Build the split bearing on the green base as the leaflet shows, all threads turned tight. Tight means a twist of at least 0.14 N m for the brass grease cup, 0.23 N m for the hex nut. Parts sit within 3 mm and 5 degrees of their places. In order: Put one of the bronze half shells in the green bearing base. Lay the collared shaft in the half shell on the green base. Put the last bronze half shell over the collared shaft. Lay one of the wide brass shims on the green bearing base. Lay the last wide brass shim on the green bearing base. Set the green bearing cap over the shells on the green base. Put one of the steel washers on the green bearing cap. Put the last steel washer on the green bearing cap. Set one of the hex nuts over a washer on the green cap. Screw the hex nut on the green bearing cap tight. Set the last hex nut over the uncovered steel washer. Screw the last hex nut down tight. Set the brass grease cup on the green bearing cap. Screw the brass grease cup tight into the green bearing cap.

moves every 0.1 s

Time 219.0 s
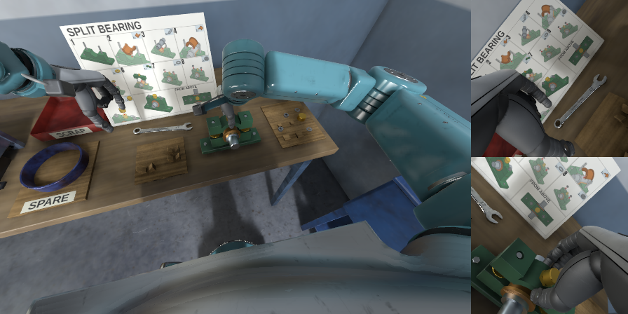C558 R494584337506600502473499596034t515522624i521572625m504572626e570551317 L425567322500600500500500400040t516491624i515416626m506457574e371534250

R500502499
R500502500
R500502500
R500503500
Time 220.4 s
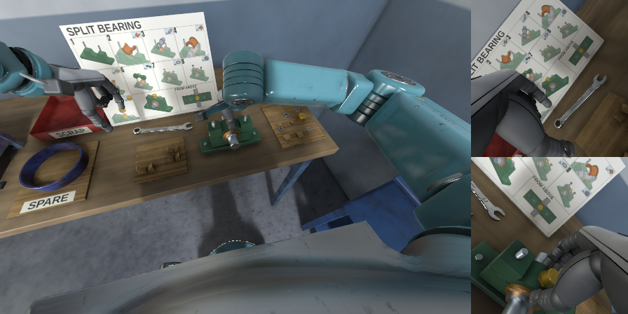C558 R494587337506600503473499596038t515520624i521573625m504573625e570552316 L425567322500600500500500400040t516491624i515416626m506457574e371534250

Rt500499500i500502500m500502500
Rt500499500i500502500m500503500
Rt500495500i500505500m500505500
Rt500494500i500504500
Rt500497500
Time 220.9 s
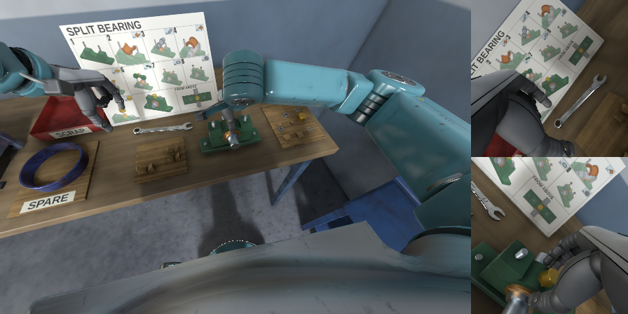C558 R494587337506600503473499596047t515516625i521577625m504578625e570552316 L425567322500600500500500400040t516491624i515416626m506457574e371534250

hold
R500498500t500498500i500502500m500502500
R500489500i500503500m500503500
R500480500
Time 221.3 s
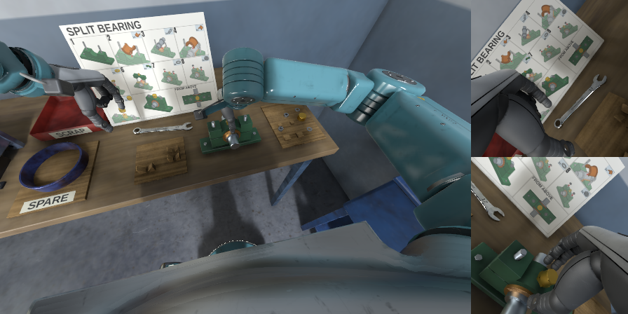C558 R494585337506600502473499596051t515514625i521580625m504580625e570551317 L425567322500600500500500400040t516491624i515416626m506457574e371534250

R500477500
R500480499
R500488500
hold
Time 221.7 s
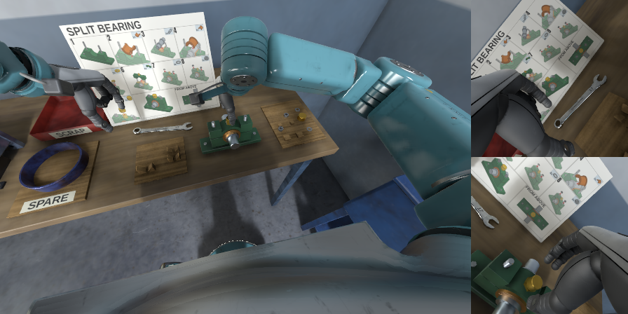C558 R494577337506600503473499596053t515513625i521581625m504581625e569547318 L425567322500600500500500400040t516491624i515416626m506457574e371534250

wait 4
R500501500
hold
hold
hold
Rt500499500i499502500m500499500
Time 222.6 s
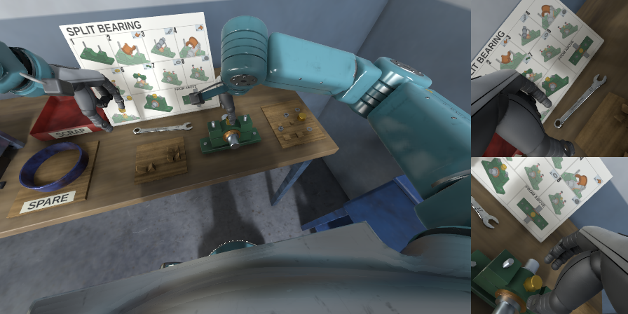C558 R494577337506600503473499596053t515513625i521581625m504581625e569547318 L425567322500600500500500400040t516491624i515416626m506457574e371534250

Rt500494501i498508501m500489495
Rt500485501i496516501m501470479
Rt501479499i496517499m502466460
Rt500482497i496515497m501477458
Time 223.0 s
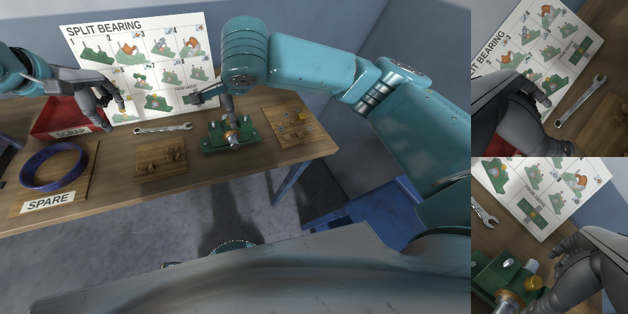C558 R494577337506600502473499596061t515498625i518596626m505551603e569547318 L425567322500600500500500400040t516491624i515416626m506457574e371534250

Rm501492476
Rt500495499m501497491
Rm500500495
hold
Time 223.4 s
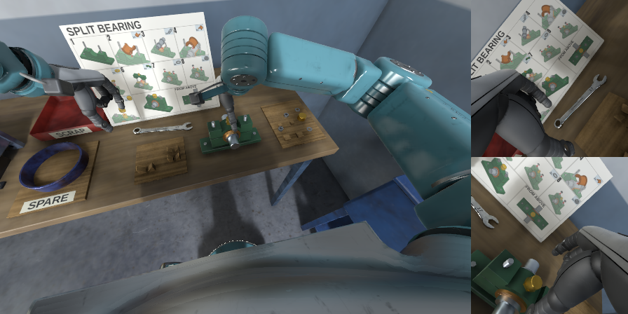C558 R494577337506600503473499596072t515487623i515605624m506543575e569547318 L425567322500600500500500400040t516491624i515416626m506457574e371534250

hold
hold
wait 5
R500494500e500493501
R503489500t500505502i500491502
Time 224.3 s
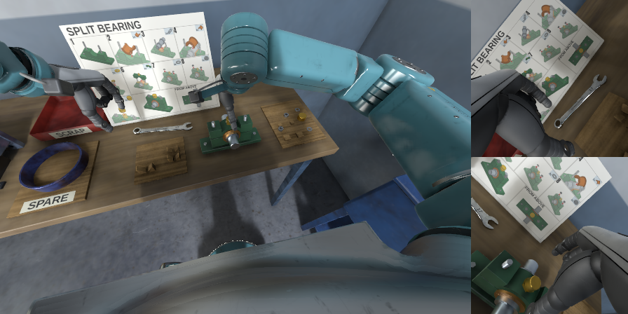C558 R494576337506600503473499596072t515488623i515605624m506544574e569546318 L425567322500600500500500400040t516491624i515416626m506457574e371534250

R511489502500502500500t500510502i500486502
R520493504499504500500t500513501i500484496
R528500505499506501500t500511500i500488492
R532507505500507501500t500509496i500489485
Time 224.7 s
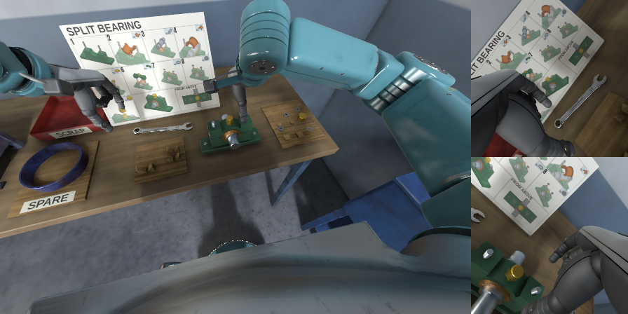C558 R503574339505600502479499598046t515503625i515584619m506544574e575545317 L425567322500600500500500400040t516491624i515416626m506457574e371534250

R534510506500507501500t500509490i501489487
R534511506500506500500t500511483i501490491
R534512506500506500500t500509486i501491497
R533512506500506500500t501511491e529502486
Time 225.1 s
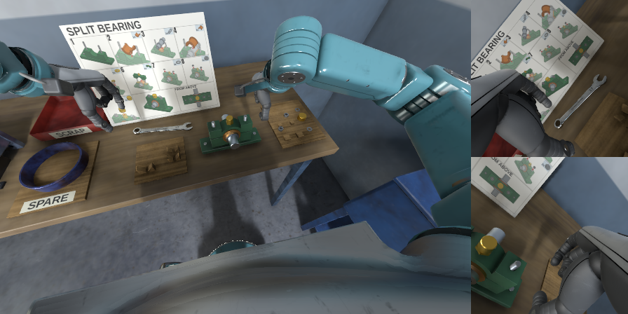C558 R516578341504600501488499599028t516515609i517572608m506544574e589548312 L425567322500600500500500400040t516491624i515416626m506457574e371534250

R533512506500506501500t500503499i500498499e530501484
R533512505500506501500t500507498i501492497m500500498
R533514505499506501500t500503499i500499500m501500500
R533514506500507501500t501503499i500501501m500500501
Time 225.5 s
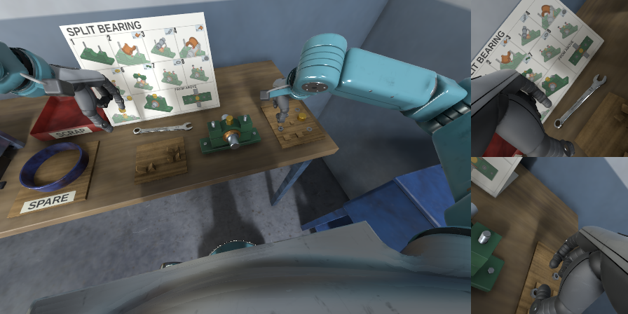C558 R530584343503600500496500600017t516522606i518566606m506544573e601549305 L425567322500600500500500400040t516491624i515416626m506457574e371534250

R532514506500507500500i500502501
R532514505500506500500t501501500i500502500
R532514505500506501500t500501500
R532515506500506501500
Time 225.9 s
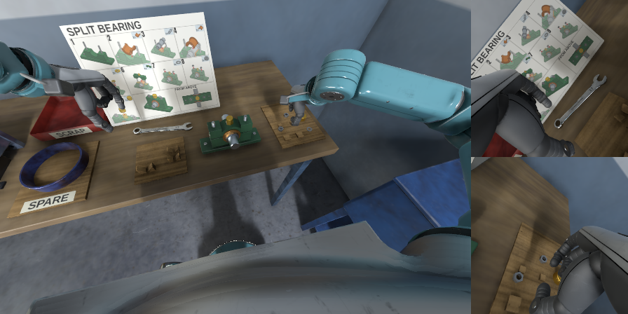C558 R546591346502600500507500600018t517524606i517570607m506544574e611550296 L425567322500600500500500400040t516491624i515416626m506457574e371534250

R532515506500506500500
R532515505500507500500
R532514505500507501500
R530514505500506501500
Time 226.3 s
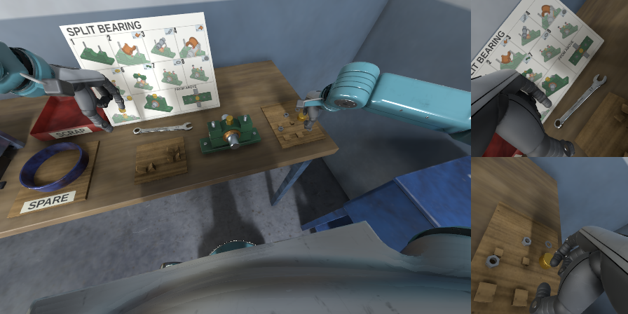C558 R559597348501600500517500599018t517524606i517570607m506544574e618549288 L425567322500600500500500400040t516491624i515416626m506457574e371534250

R525514504500505501500
R520514503500505500500
R514515502e505496494
R509516502e503498496
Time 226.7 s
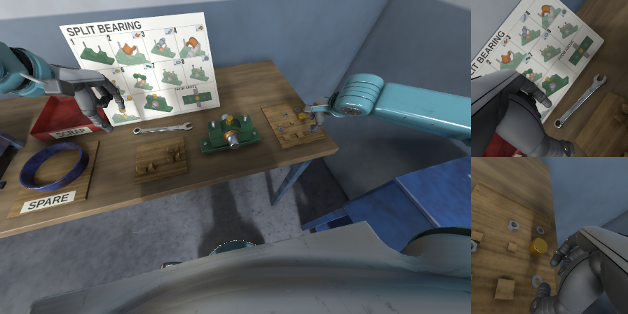C558 R567604350500600500522500598018t517524606i517570607m506544574e621548283 L425567322500600500500500400040t516491624i515416626m506457574e371534250

R505514502
R502511500
R500506500
R500502500
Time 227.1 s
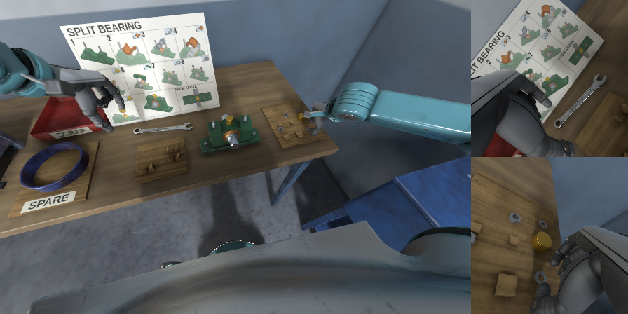C558 R568608350500600500522500598018t517524606i517570607m506544574e622549283 L425567322500600500500500400040t516491624i515416626m506457574e371534250

hold
hold
R500502500
R500506501
R499509502
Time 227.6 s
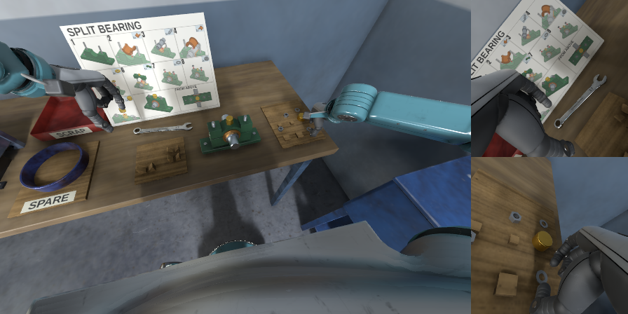C558 R568609350501600500522500598018t517524606i517570607m506544574e621549283 L425567322500600500500500400040t516491624i515416626m506457574e371534250

R499509501
R500507500
R500504500
R500502500t500505500i500496500
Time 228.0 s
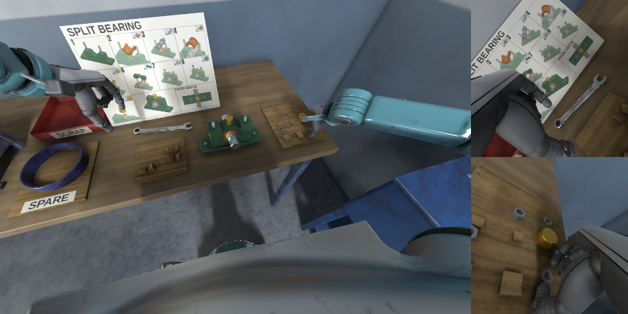C558 R568611350500600500522500598017t517524606i517570607m506544574e621551283 L425567322500600500500500400040t516491624i515416626m506457574e371534250

Ri500496501
Ri500496501
Ri501496501
R500501499i501495500
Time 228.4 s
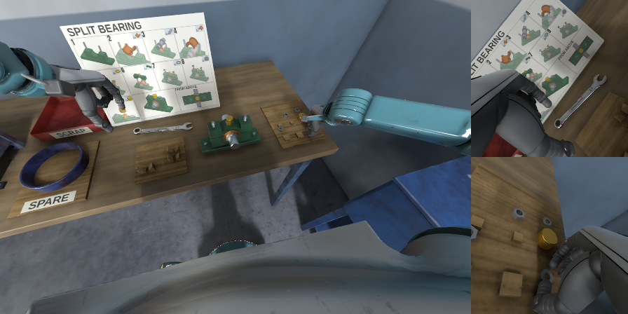C558 R568611351500600500522500598010t517529606i518565607m506544574e621551283 L425567322500600500500500400040t516491624i515416626m506457574e371534250

Rt500502500
Rt501503500i500496500
Rt501503500i500496501
Rt500503500i500496501
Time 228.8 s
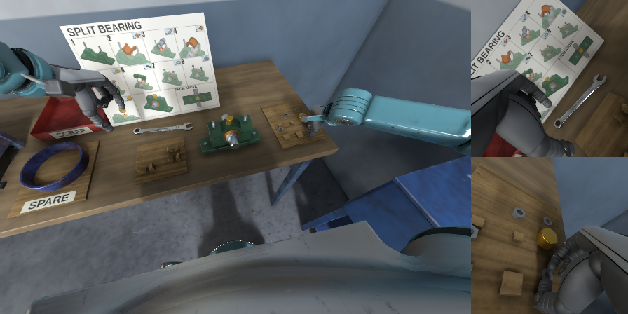C558 R568611350500600500522500598006t518531607i518561608m506544574e621551283 L425567322500600500500500400040t516491624i515416626m506457574e371534250

Rt500500499i500499499
Rt500502498i500498498m500500498
Rt500503498i500497498m500500497
Rm500500497
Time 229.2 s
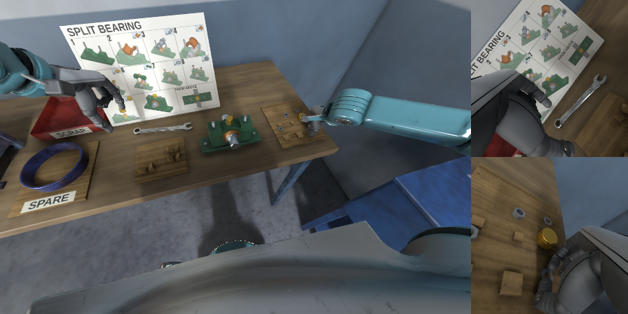C558 R568611350500600500522500598006t518531606i518561607m506544573e621551283 L425567322500600500500500400040t516491624i515416626m506457574e371534250

Rt501504498i501495498m500500497
Rm500500497
Rt500504498m500500497
hold
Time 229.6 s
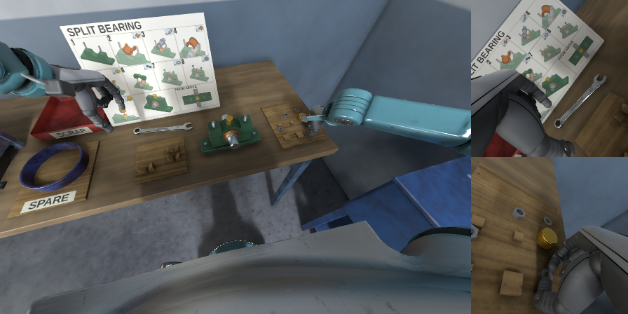C558 R568611350500600500522500598006t518532606i518561607m506544569e621551283 L425567322500600500500500400040t516491624i515416626m506457574e371534250

R500498500m500500497
R500493500
R497486501m500500497
R490480499500499500500
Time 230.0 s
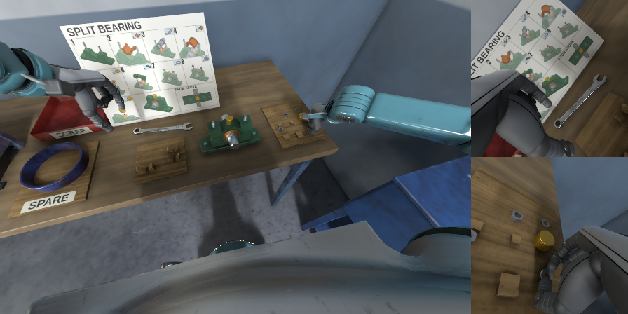C558 R567608350500600500522500598006t518532607i518561607m506544566e621550283 L425567322500600500500500400040t516491624i515416626m506457574e371534250

R479476496500496501500m500501497
R466475494500492500500
R458475493500490500500
R455475492500489500500
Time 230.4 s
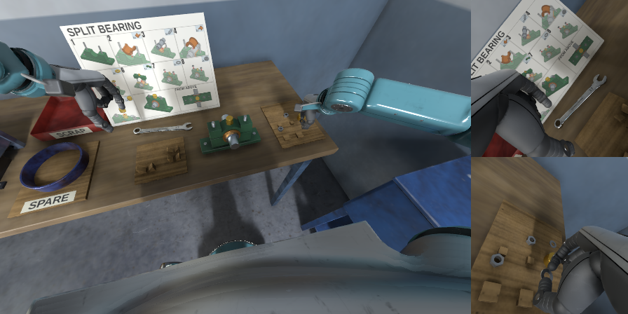C558 R554598348500600500512500599006t518532607i518561607m506545563e617550289 L425567322500600500500500400040t516491624i515416626m506457574e371534250

R455475492500489500500
R455475491499490500500e475498527
R455477492499490500500e472496527
R454479492500489500500e470496526
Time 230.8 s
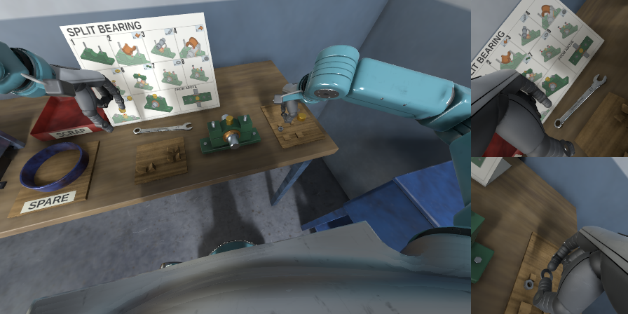C558 R535588344500600500497500600006t518532607i518561607m506545563e606550300 L425567322500600500500500400040t516491624i515416626m506457574e371534250

R452482491500489501500
R451486491500489501500
R450490491500489500500
R449495491500489500500
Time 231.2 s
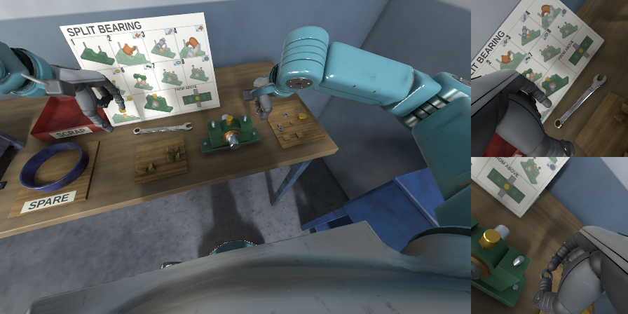C558 R517582341500600500482500598006t518532607i518561607m506545563e591550310 L425567322500600500500500400040t516491624i515416626m506457574e371534250

R449498491500489501500e460499516
R449499490500489501500
R452500491500488501500
R457502492500488501500
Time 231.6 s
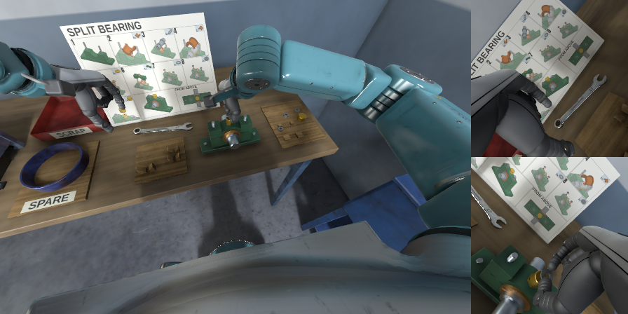C558 R492581336500600500464500593006t518532607i518561607m506545563e573550316 L425567322500600500500500400040t516491624i515416626m506457574e371534250

R468505494500492500500
R480509496
R490509498501499501500
hold
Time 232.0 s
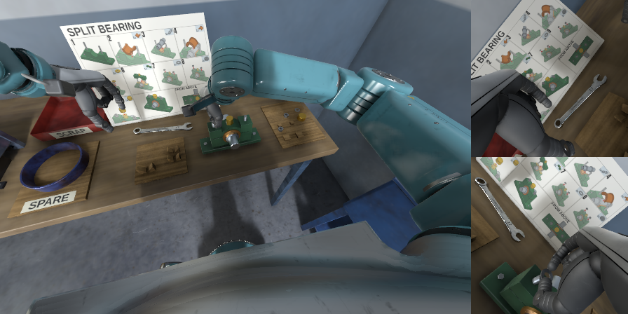C558 R483583334500600500457500590006t518532607i518561607m506545563e565552317 L425567322500600500500500400040t516491624i515416626m506457574e371534250

R500502500500500500500
hold
R500500500
hold
R500500499
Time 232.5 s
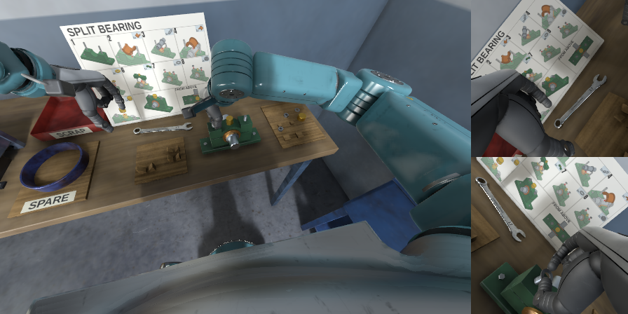C558 R482584334500600500457500590006t518532607i518561607m506545563e565552317 L425567322500600500500500400040t516491624i515416626m506457574e371534250

R500501499
R500503499
R500503500
R500503500
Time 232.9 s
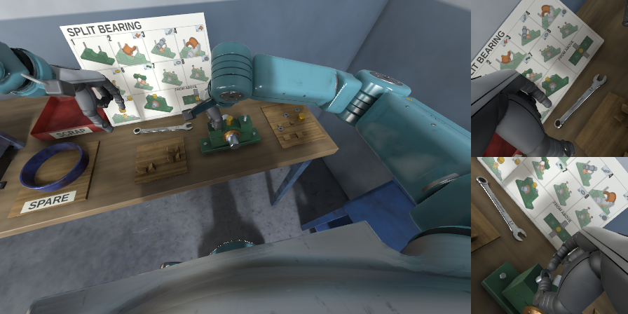C558 R482585334500600500457500590006t518532607i518561607m506545563e565552317 L425567322500600500500500400040t516491624i515416626m506457574e371534250

R500503500
R500503500
R500503500
R500504500
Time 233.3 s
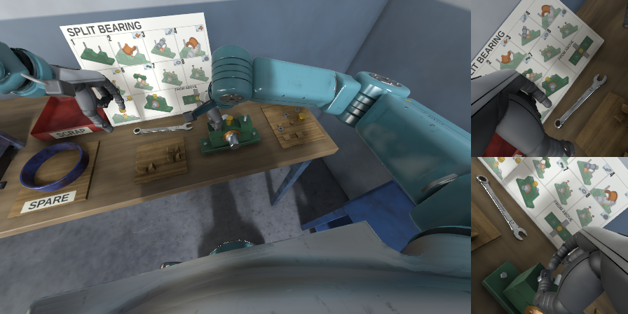C558 R482586334500600500457500590006t518532607i518561607m506545563e565553317 L425567322500600500500500400040t516491624i515416626m506457574e371534250

R500505500
R500506500
R500506500
R500506500
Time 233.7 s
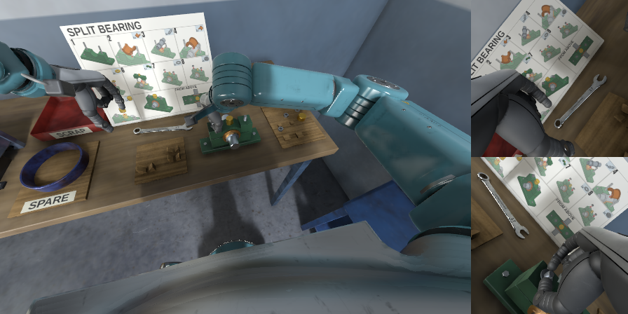C558 R482589334500600500457500590006t518532607i518561607m506545563e565554317 L425567322500600500500500400040t516491624i515416626m506457574e371534250

R500504500
hold
hold
Rt499503499i500496499
